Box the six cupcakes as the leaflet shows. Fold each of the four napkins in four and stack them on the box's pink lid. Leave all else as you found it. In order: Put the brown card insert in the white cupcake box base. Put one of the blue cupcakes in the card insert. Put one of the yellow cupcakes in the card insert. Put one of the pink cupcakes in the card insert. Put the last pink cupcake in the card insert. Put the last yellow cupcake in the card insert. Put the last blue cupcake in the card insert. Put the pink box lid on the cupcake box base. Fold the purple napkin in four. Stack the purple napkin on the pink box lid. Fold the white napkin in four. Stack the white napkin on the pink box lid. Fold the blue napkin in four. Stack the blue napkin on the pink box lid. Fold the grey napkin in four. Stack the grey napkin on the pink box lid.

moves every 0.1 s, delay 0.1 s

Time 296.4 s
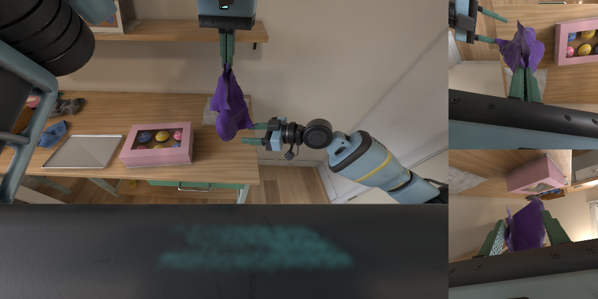C552 R518599341417539540457502410060e622587269 L501545351500600500403500523002e443511304 E500552

R502501494501507502500 L500500501500487500500e501496498
R502502493501508503500e503506488 L500500501500487500500
R502502493501508503500e501509487 L500499500500487500500
R502502493500508502500 L500501500500487500500
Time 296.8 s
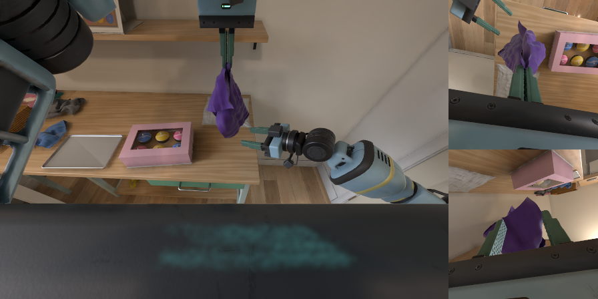C552 R519600338421536550447502415060e623591263 L501546352500600500400500504002e443510304 E500552

R502501494501508502500 L500499500500487500500
R502502494501507502500 L500500501500487500500
R502501495501507502500 L500500501500488500500
R503501496501506502500 L500500500500490500500
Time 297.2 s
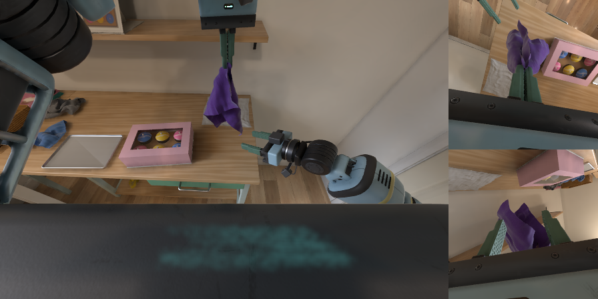C552 R520600336426533559438501422060e621598257 L501546352501600501401501484002e443510304 E500552

R502501497500504501500 L500500500499493500500
R501500498500503501500 L500500500500495500500
hold
hold
